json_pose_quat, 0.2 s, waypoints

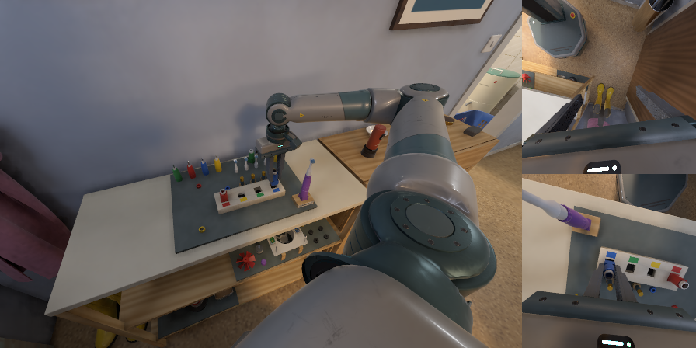R 447 -451 88, 0 0 -100, 33 94 0, 25. L 471 479 257, 0 0 -100, 0 100 0, 128. Base. Head -44 44. Camera 113 -57 598, 51 -50 -70, -70 -72 0
{"right": {"position": [0.447, -0.451, 0.088], "rotation": [0.001, -0.168, -0.986, -0.001], "gripper": 0.025}, "left": {"position": [0.471, 0.479, 0.257], "rotation": [0.001, 0.000, -1.000, 0.000], "gripper": 0.128}, "base": [0.000, 0.000, 0.000], "head": [-0.770, 0.769]}

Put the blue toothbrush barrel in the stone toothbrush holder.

{"right": {"position": [0.447, -0.451, 0.083], "rotation": [0.001, -0.169, -0.986, 0.000], "gripper": 0.000}, "left": {"position": [0.471, 0.480, 0.256], "rotation": [0.000, 0.000, -1.000, 0.000]}, "base": [0.000, 0.001, 0.001]}
